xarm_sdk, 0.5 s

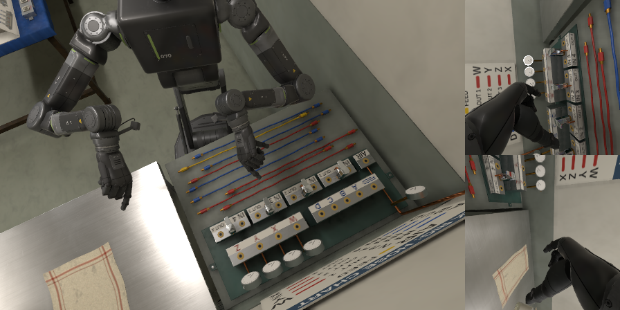R 515 -226 309, 45 -56 -69, 78 62 0, 65, tips 15 -9 124, 15 99 125, 6 44 74, -10 40 66, -22 39 60. L 443 223 205, 28 66 -70, -92 39 0, 67, tips 15 9 124, 15 -103 125, 6 -44 74, -10 -40 66, -21 -39 60. Base. Camera 759 140 1076, -38 -1 -93, 13 99 -7
right.set_servo_cartesian([514.9, -225.9, 309.4, -179.8, 46.0, 128.8])
right.set_gripper_position(580)
right.move_thumb(15.2, -9.3, 123.8)
right.move_index(15.1, 98.8, 125.0)
right.move_middle(6.2, 43.6, 74.3)
right.move_ring(-10.1, 39.9, 66.5)
right.move_little(-21.7, 38.8, 59.7)
left.set_servo_cartesian([442.6, 223.3, 205.0, 179.9, 45.8, -113.2])
left.set_gripper_position(597)
left.move_thumb(15.2, 9.3, 123.8)
left.move_index(15.4, -102.7, 124.6)
left.move_middle(6.2, -43.7, 74.5)
left.move_ring(-10.1, -40.2, 66.2)
left.move_little(-21.4, -38.6, 60.3)
base.move(0.0, 0.0, 0.0)

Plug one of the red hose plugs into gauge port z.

right.set_servo_cartesian([522.8, -142.6, 221.7, -180.2, 46.2, 121.2])
right.set_gripper_position(264)
right.move_thumb(15.3, 15.9, 124.3)
right.move_index(15.1, 73.0, 125.3)
right.move_middle(6.4, 43.7, 75.2)
right.move_ring(-9.6, 39.8, 67.3)
right.move_little(-21.5, 38.8, 59.5)
left.set_servo_cartesian([412.4, 328.2, 154.3, 179.7, 45.8, -97.7])
left.set_gripper_position(303)
left.move_thumb(15.4, -14.0, 124.6)
left.move_index(15.5, -77.7, 125.4)
left.move_middle(6.2, -44.0, 73.9)
left.move_ring(-9.5, -40.2, 65.9)
left.move_little(-21.3, -38.6, 60.7)
base.move(0.1, 0.0, 0.0)
